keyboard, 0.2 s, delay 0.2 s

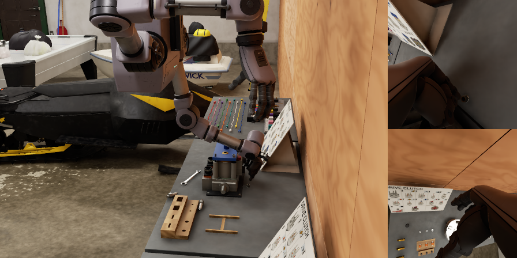R 127 301 1057, -35 89 29, 61 46 -65, 96, tips 15 -12 123, 26 105 124, 5 106 125, -16 106 122, -40 102 103. L 239 908 1863, -38 92 -6, -51 -27 -82, 0, tips 21 -44 81, 20 -47 125, 5 -43 74, -11 -40 66, -27 -38 60. Base. Camera 1753, -1 33 94, 100 2 0

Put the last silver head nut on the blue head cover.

L> a2 f6
